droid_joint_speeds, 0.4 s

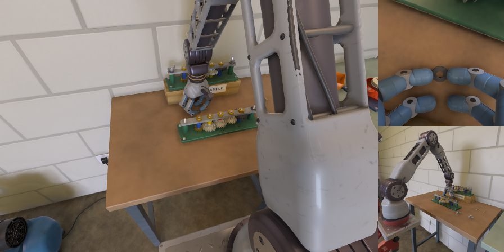R joints 0 35 109 0 36 -110, 823 -2 -3, 0 0 -100, -34 94 0, 15, tips 18 -16 130, 18 15 130, -18 15 130, -18 -14 130. Torso joints 377. Base. Head -15 48. Camera 300 169 497, 65 -18 -74, -26 -97 0

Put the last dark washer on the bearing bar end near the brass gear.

[0.00, 0.00, 0.00, 0.00, 0.00, 0.00, 0.86, 0.000, -0.008, 0.000, 0.000, 0.008, 0.000, 0.000, -0.011, 0.002, 0.000, 0.014, 0.002, 0.000, 0.000, 0.000, 0.000, 0.00, 0.00]
